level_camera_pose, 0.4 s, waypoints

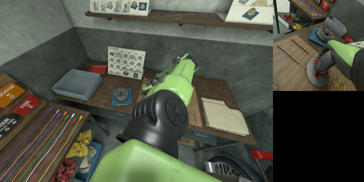R 86 702 505, 0 100 -5, -100 0 6, 14, tips 15 27 124, 15 67 126, 6 43 74, -10 40 66. Base. Head -66 52. Camera 753, 0 79 61, 100 0 0
R522675376500600495400500506014t500500500i500500500m500500500r500500500 B500500500 E500500

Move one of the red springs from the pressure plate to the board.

R522677376500600499400500508013i500500499
